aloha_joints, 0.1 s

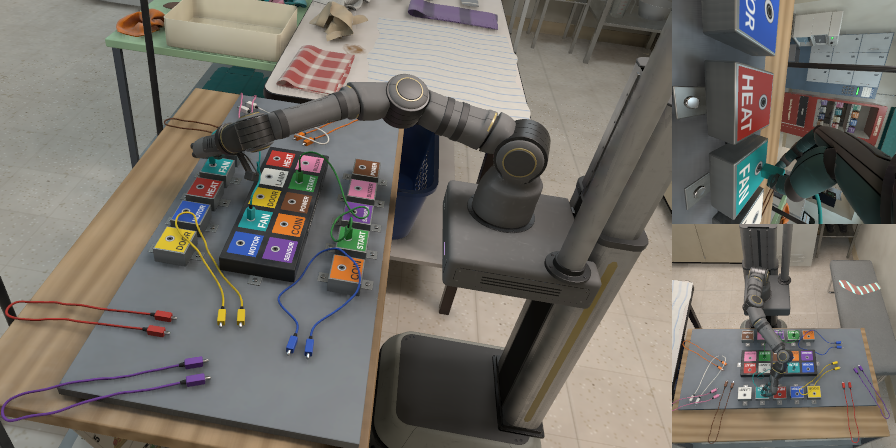R joints 12 74 66 53 61 -67 -158, 712 28 80, 13 -72 -68, 98 22 -4, 1, tips 13 29 104, 13 48 105, 5 38 52. Torso joints 524. Base. Camera 344 1042 780, 6 -77 -63, -98 -15 9
[0.211, 1.296, 1.146, 0.923, 1.068, -1.168, -2.757, 0.01, 0.013, 0.029, 0.104, 0.013, 0.048, 0.105, 0.005, 0.038, 0.052, 0.524, 0.000, 0.000, 0.000]

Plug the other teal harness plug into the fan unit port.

[0.240, 1.294, 1.138, 0.979, 1.055, -1.152, -2.730, 0.00, 0.017, 0.057, 0.090, 0.019, 0.019, 0.088, 0.005, 0.038, 0.053, 0.524, 0.000, 0.000, 0.000]
